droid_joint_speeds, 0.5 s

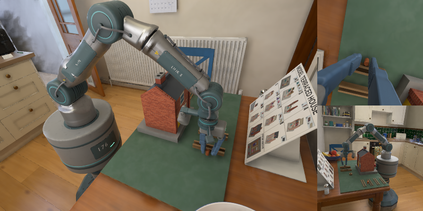R joints -15 45 88 -1 47 -84, 629 161 800, 0 -1 -100, -99 -17 0, 24. Torso joints 87. Base. Camera 774 -278 1341, -52 63 -57, 81 58 -9

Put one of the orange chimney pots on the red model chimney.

[0.00, 0.05, 0.00, 0.00, -0.05, 0.00, 0.73, 0.000, 0.000, 0.000, 0.000]
